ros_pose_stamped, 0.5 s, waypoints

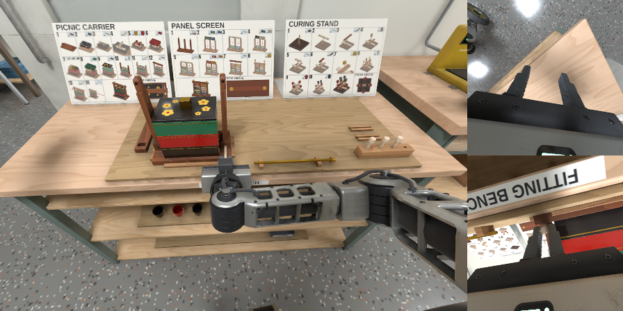R 485 -56 45, 92 -11 -37, 12 99 0, 13. L 517 490 134, 0 0 -100, 87 50 0, 52. Base. Head -10 46. Camera 117 -14 448, 69 -12 -72, -17 -98 0
right_pose: {position: {x: 0.4850, y: -0.0559, z: 0.0450}, orientation: {x: 0.049, y: 0.827, z: -0.032, w: 0.560}}
right_gripper: {position: 0.0133}
left_pose: {position: {x: 0.5166, y: 0.4900, z: 0.1342}, orientation: {x: -0.499, y: -0.867, z: 0.001, w: 0.001}}
left_gripper: {position: 0.0516}
base: {forward: 0.0000, left: 0.0000, turn_left: 0.000}
head: {pan: -0.175, tilt: 0.803}

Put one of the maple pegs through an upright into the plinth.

right_pose: {position: {x: 0.4935, y: -0.0585, z: 0.0457}, orientation: {x: 0.053, y: 0.822, z: -0.035, w: 0.566}}
right_gripper: {position: 0.0000}
left_pose: {position: {x: 0.5178, y: 0.4896, z: 0.1335}, orientation: {x: -0.499, y: -0.867, z: 0.001, w: 0.002}}
head: {pan: -0.176, tilt: 0.804}
